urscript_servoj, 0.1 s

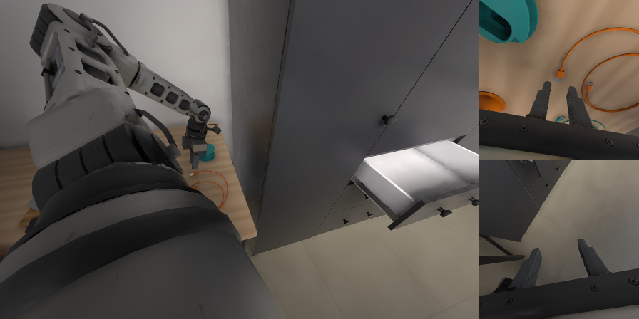R joints 18 48 -16 133 -129 91 20, 414 -216 271, 48 23 -85, 43 -90 0, 58. L joints 16 109 -59 102 -80 61 -11, 193 559 181, -25 3 -97, -12 -99 0, 26. Torso joints 443. Base. Head 57 42. Camera 86 70 623, 41 62 -67, 84 -55 0
servoj([0.3206, 0.8380, -0.2831, 2.3157, -2.2537, 1.5803, 0.3415]) # right
rq_move(122) # right
servoj([0.2849, 1.9027, -1.0358, 1.7738, -1.3895, 1.0665, -0.1953]) # left
rq_move(194) # left
set_torso([0.443])
set_base([0.000, 0.000, 0.0000])
set_head([0.9933, 0.7344])

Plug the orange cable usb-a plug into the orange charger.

servoj([0.3221, 0.8371, -0.2846, 2.3154, -2.2545, 1.5813, 0.3419]) # right
servoj([0.2714, 1.8699, -1.0453, 1.7510, -1.4058, 1.0466, -0.1841]) # left
rq_move(204) # left
set_base([0.000, 0.000, 0.0002])
set_head([0.9920, 0.7341])
